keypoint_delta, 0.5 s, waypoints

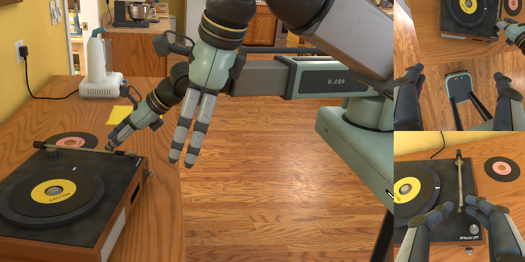R -187 392 774, -70 71 9, 13 0 99, 23, tips 0 -20 145, 12 19 147, -12 20 147. L 1 218 500, -22 94 26, 12 -24 96, 126, tips 0 75 145, 12 -74 147, -12 -74 147. Camera 532, 2 42 91, 100 -5 0

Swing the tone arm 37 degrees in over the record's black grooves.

R500503500501501509499501489t500505500i500494500m500494500 L502500489495500499502500498
